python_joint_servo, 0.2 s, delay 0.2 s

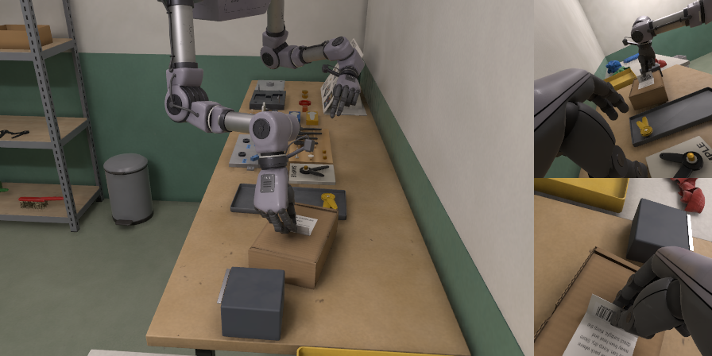R joints 5 13 91 -3 -78 82, 482 -386 918, 18 36 -92, 26 -91 -31, 0, tips 15 40 125, 21 53 126, 5 53 126, -12 42 56, -28 39 51. L joints -19 18 128 73 -71 -44, 320 130 1012, 0 -50 -87, -50 75 -43, 65, tips 15 -7 124, 24 -87 126, 5 -87 125, -11 -40 66, -27 -38 60. Torso joints 618. Base. Camera 927 -1136 1468, -51 74 -44, 82 57 0
right.servo_j([0.082, 0.220, 1.587, -0.049, -1.364, 1.438])
right.gripper.move(0.000)
right.move_thumb(0.015, 0.040, 0.125)
right.move_index(0.021, 0.053, 0.126)
right.move_middle(0.005, 0.053, 0.126)
right.move_ring(-0.012, 0.042, 0.056)
right.move_little(-0.028, 0.039, 0.051)
left.servo_j([-0.340, 0.319, 2.227, 1.268, -1.243, -0.773])
left.gripper.move(0.065)
left.move_thumb(0.015, -0.007, 0.124)
left.move_index(0.024, -0.087, 0.126)
left.move_middle(0.005, -0.087, 0.125)
left.move_ring(-0.011, -0.040, 0.066)
left.move_little(-0.027, -0.038, 0.060)
torso.move(0.618)
base.move(0.000, 0.000, 0.000)

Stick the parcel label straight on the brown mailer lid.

right.servo_j([0.042, 0.058, 1.500, -0.542, -1.193, 1.510])
right.gripper.move(0.006)
right.move_thumb(0.015, 0.035, 0.125)
right.move_index(0.022, 0.059, 0.126)
right.move_middle(0.005, 0.058, 0.126)
right.move_ring(-0.012, 0.041, 0.058)
right.move_little(-0.028, 0.039, 0.052)
left.servo_j([-0.340, 0.320, 2.228, 1.269, -1.242, -0.774])
left.gripper.move(0.064)
left.move_middle(0.005, -0.086, 0.125)
left.move_little(-0.027, -0.037, 0.060)
